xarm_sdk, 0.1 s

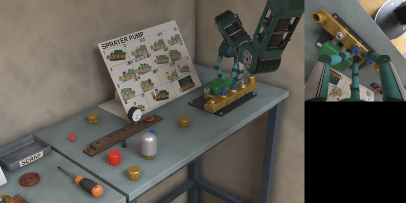R 468 -266 110, 0 -1 -100, -27 96 -1, 33, tips 0 -25 152, 22 12 152, -21 12 153. Base. Camera -405 896 707, 68 -59 -44, -67 -74 -3
arm.set_servo_cartesian([468.4, -266.1, 109.7, -179.5, 0.1, -164.2])
arm.set_gripper_position(191)
arm.move_thumb(0.0, -25.1, 152.1)
arm.move_index(21.6, 12.5, 152.2)
arm.move_middle(-21.5, 12.4, 152.6)
base.move(0.0, 0.0, 0.0)

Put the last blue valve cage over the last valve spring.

arm.set_servo_cartesian([471.7, -210.7, 109.5, -180.1, 0.2, -165.0])
arm.set_gripper_position(194)
arm.move_thumb(0.0, -25.2, 152.1)
arm.move_index(21.7, 12.6, 152.2)
arm.move_middle(-21.6, 12.6, 152.6)
